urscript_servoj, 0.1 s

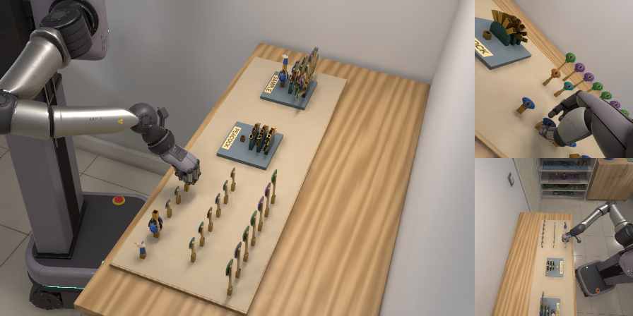R joints 103 112 59 131 -134 -52 58, 369 -357 52, 4 10 -99, 92 -39 0, 9, tips 12 24 104, 13 55 106, 5 36 63, -8 34 56. Torso joints 767. Base. Camera 447 -1345 1015, 3 74 -67, 100 1 6
servoj([1.8020, 1.9591, 1.0356, 2.2910, -2.3325, -0.9022, 1.0185])
rq_move(226)
set_thumb([0.012, 0.024, 0.104])
set_index([0.013, 0.055, 0.106])
set_middle([0.005, 0.036, 0.063])
set_ring([-0.008, 0.034, 0.056])
set_torso([0.767])
set_base([0.000, 0.000, 0.0000])

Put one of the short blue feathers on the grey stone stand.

servoj([1.8020, 1.9640, 1.0402, 2.2956, -2.3288, -0.9061, 1.0145])
rq_move(224)
set_thumb([0.012, 0.023, 0.104])
set_index([0.013, 0.055, 0.105])
set_middle([0.005, 0.036, 0.062])
set_base([0.000, 0.000, 0.0001])
